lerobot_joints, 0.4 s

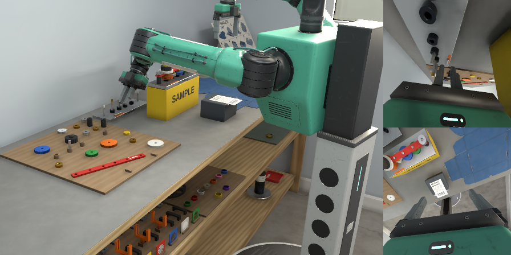R joints 120 34 -91 107 -62 98 -106, 489 -112 1184, 0 0 -100, 0 -100 0, 110. L joints 96 14 -118 61 85 -104 -35, 711 245 922, -13 65 -75, -98 -20 0, 16. Torso joints 607. Base. Camera -630 1278 1496, 63 -68 -38, -72 -69 3
{"right_j1.pos": 119.7, "right_j2.pos": 34.3, "right_j3.pos": -91.0, "right_j4.pos": 106.9, "right_j5.pos": -61.9, "right_j6.pos": 97.7, "right_j7.pos": -105.6, "right_grip.pos": 100, "left_j1.pos": 96.3, "left_j2.pos": 14.1, "left_j3.pos": -118.3, "left_j4.pos": 61.1, "left_j5.pos": 85.0, "left_j6.pos": -104.2, "left_j7.pos": -35.0, "left_grip.pos": 15, "t1.pos": 607.1, "forward.pos": 0.0, "left.pos": 0.0, "turn_left.pos": 0.0}

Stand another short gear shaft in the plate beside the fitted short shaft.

{"right_j1.pos": 119.7, "right_j2.pos": 34.3, "right_j3.pos": -91.0, "right_j4.pos": 106.9, "right_j5.pos": -61.9, "right_j6.pos": 97.7, "right_j7.pos": -105.6, "right_grip.pos": 100, "left_j1.pos": 95.0, "left_j2.pos": 16.0, "left_j3.pos": -118.7, "left_j4.pos": 62.4, "left_j5.pos": 83.7, "left_j6.pos": -102.6, "left_j7.pos": -34.6, "left_grip.pos": 15, "t1.pos": 607.1, "forward.pos": 0.1, "left.pos": 0.0, "turn_left.pos": 0.0}
